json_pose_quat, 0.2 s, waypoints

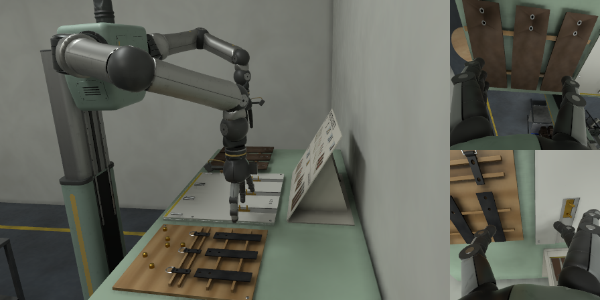R 530 -246 65, 0 0 -100, 2 100 0, 102, tips 0 -62 145, 23 98 133, 0 58 146, -23 102 129. L 444 399 146, -1 -1 -100, 1 -100 1, 126, tips 0 76 145, 23 -74 147, 0 -74 147, -23 -74 147. Base. Camera 718 -1165 505, -22 94 -28, 98 21 -6
{"right": {"position": [0.530, -0.246, 0.065], "rotation": [0.001, 0.008, 1.000, -0.001], "gripper": 0.102, "thumb": [0.000, -0.062, 0.145], "index": [0.023, 0.098, 0.133], "middle": [0.000, 0.058, 0.146], "ring": [-0.023, 0.102, 0.129]}, "left": {"position": [0.444, 0.399, 0.146], "rotation": [0.003, 1.000, 0.004, -0.005], "gripper": 0.126, "thumb": [0.000, 0.076, 0.145], "index": [0.023, -0.074, 0.147], "middle": [0.000, -0.074, 0.147], "ring": [-0.023, -0.074, 0.147]}, "base": [0.000, 0.000, 0.000]}

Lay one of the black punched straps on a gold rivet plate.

{"right": {"position": [0.537, -0.319, 0.037], "rotation": [0.000, 0.005, 1.000, 0.002], "gripper": 0.075, "thumb": [0.000, -0.051, 0.145], "index": [0.023, 0.102, 0.129], "middle": [0.000, 0.040, 0.142], "ring": [-0.023, 0.102, 0.130]}, "left": {"position": [0.444, 0.399, 0.145], "rotation": [-0.001, 1.000, 0.000, -0.001]}, "base": [0.000, -0.001, 0.000]}
